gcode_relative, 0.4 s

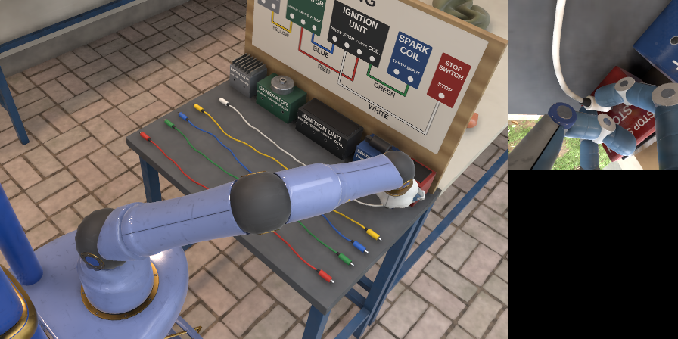R 643 -296 26, 54 6 -84, 83 12 54, 19, tips 0 28 103, 12 4 132, -12 1 132. Base. Camera -163 -535 910, 52 44 -73, 69 -72 5

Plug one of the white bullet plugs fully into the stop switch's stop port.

G91 G1 X3.0 Y0.2 Z-0.4 A0.0 B0.0 C0.0 S4.1
